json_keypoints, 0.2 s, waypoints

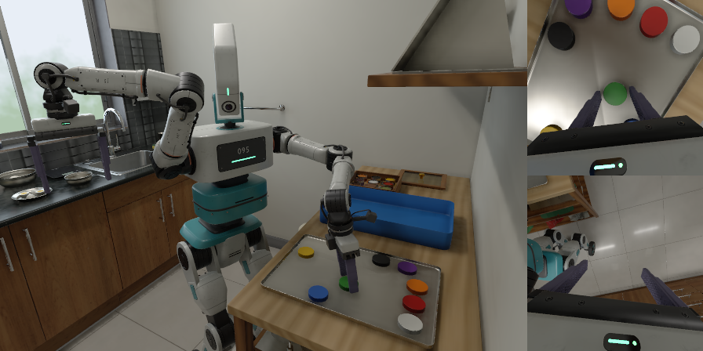R 139 -507 359, 0 0 -100, 0 -100 0, 128. L 570 65 25, 10 15 -98, 84 -54 0, 67. Base. Camera 1034 -586 614, -76 57 -32, 61 79 -3
{"right": {"points": [138.7, -506.6, 479.0, 138.6, -432.7, 359.0, 138.6, -580.7, 359.0]}, "left": {"points": [558.5, 47.3, 142.9, 606.9, 41.7, 24.9, 533.7, 88.5, 24.7]}, "base": [0.0, 0.0, 0.000]}

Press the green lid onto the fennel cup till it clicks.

{"right": {"points": [138.6, -506.6, 479.0, 138.5, -432.7, 358.9, 138.5, -580.7, 359.0]}, "left": {"points": [558.0, 47.4, 137.9, 598.4, 47.1, 20.0, 542.1, 83.2, 19.6]}, "base": [-0.1, 0.0, 0.000]}
